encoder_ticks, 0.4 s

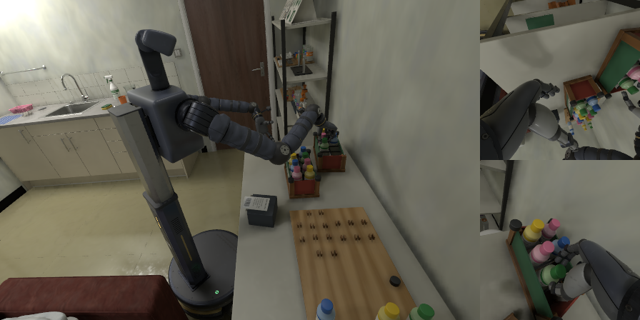R joints 44 31 -25 70 24 -71 26, 691 -360 945, 0 0 -100, 96 -27 0, 40, tips 15 19 125, 24 74 126, 6 74 126, -10 40 61, -21 39 56. L joints 67 10 -85 46 -46 68 -89, 575 -93 972, -28 -96 7, 9 5 99, 96, tips 15 12 123, 21 -106 124, 4 -106 125, -13 -107 122, -28 -104 102. Torso joints 773. Base. Camera -310 -907 1572, 51 67 -54, 73 -67 -13
2552,2399,1761,2848,2326,1246,2348,40,15,19,125,24,74,126,6,74,126,-10,40,61,-21,39,56,2816,2166,1078,2570,1520,2816,1039,96,15,12,123,21,-106,124,4,-106,125,-13,-107,122,-28,-104,102,773,0,0,2048

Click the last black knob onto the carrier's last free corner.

2569,2444,1790,2928,2361,1156,2341,40,15,19,125,24,74,126,7,74,126,-10,40,65,-21,39,60,2816,2167,1078,2572,1519,2815,1041,96,15,12,123,21,-106,124,4,-106,125,-13,-107,122,-28,-104,102,773,0,0,2048
